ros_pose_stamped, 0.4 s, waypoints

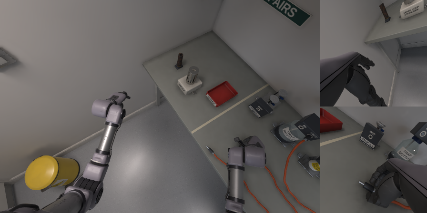R 448 -393 15, 5 5 -100, 72 -69 0, 24, tips 15 27 124, 22 67 125, 5 66 125, -11 40 66, -27 37 60. L 495 297 44, 0 0 -100, -100 0 0, 96, tips 15 12 123, 26 -105 124, 5 -106 125, -16 -106 122, -40 -102 103. Base. Camera 217 14 827, 38 9 -92, 24 -97 0
right_pose: {position: {x: 0.4476, y: -0.3929, z: 0.0147}, orientation: {x: -0.919, y: -0.392, z: -0.034, w: 0.012}}
right_gripper: {position: 0.0245}
right_thumb: {thumb_x: 0.0152, thumb_y: 0.0272, thumb_z: 0.1238}
right_index: {index_x: 0.0223, index_y: 0.0669, index_z: 0.1252}
right_middle: {middle_x: 0.0050, middle_y: 0.0664, middle_z: 0.1248}
right_ring: {ring_x: -0.0113, ring_y: 0.0403, ring_z: 0.0660}
right_little: {little_x: -0.0270, little_y: 0.0375, little_z: 0.0595}
left_pose: {position: {x: 0.4945, y: 0.2969, z: 0.0440}, orientation: {x: 0.707, y: -0.707, z: 0.000, w: 0.000}}
left_gripper: {position: 0.0960}
left_thumb: {thumb_x: 0.0150, thumb_y: 0.0120, thumb_z: 0.1231}
left_index: {index_x: 0.0259, index_y: -0.1054, index_z: 0.1244}
left_middle: {middle_x: 0.0050, middle_y: -0.1062, middle_z: 0.1253}
left_ring: {ring_x: -0.0161, ring_y: -0.1063, ring_z: 0.1217}
left_little: {little_x: -0.0397, little_y: -0.1020, little_z: 0.1032}
base: {forward: 0.0000, left: 0.0000, turn_left: 0.000}

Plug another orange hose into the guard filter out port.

right_pose: {position: {x: 0.4469, y: -0.3928, z: 0.0137}, orientation: {x: -0.919, y: -0.392, z: -0.033, w: 0.012}}
right_gripper: {position: 0.0124}
right_thumb: {thumb_x: 0.0153, thumb_y: 0.0325, thumb_z: 0.1241}
right_index: {index_x: 0.0220, index_y: 0.0595, index_z: 0.1252}
right_middle: {middle_x: 0.0050, middle_y: 0.0586, middle_z: 0.1253}
right_ring: {ring_x: -0.0115, ring_y: 0.0405, ring_z: 0.0664}
right_little: {little_x: -0.0275, little_y: 0.0373, little_z: 0.0596}
left_pose: {position: {x: 0.4942, y: 0.2970, z: 0.0440}, orientation: {x: 0.707, y: -0.707, z: 0.000, w: 0.000}}
base: {forward: 0.0000, left: -0.0001, turn_left: 0.000}
